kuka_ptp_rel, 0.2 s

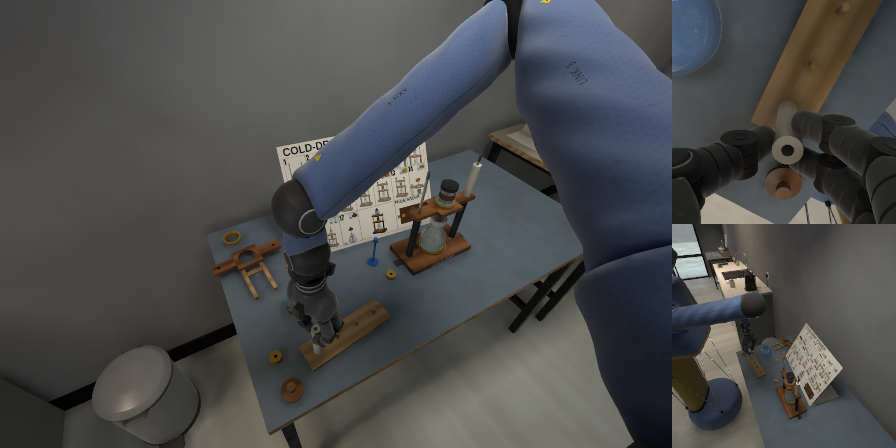R joints 107 18 -123 133 -59 -6 -29, 489 -32 112, 0 0 -100, -67 -74 0, 9, tips 0 -17 177, 15 15 178, -15 14 178. Torso joints 673. Base. Head -10 43. Camera 138 -18 774, 72 -13 -69, -18 -98 0

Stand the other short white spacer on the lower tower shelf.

PTP_REL {A1 0.47, A2 0.14, A3 0.39, A4 0.23, A5 -0.21, A6 0.56, A7 0.20}
GRIP(0.0)
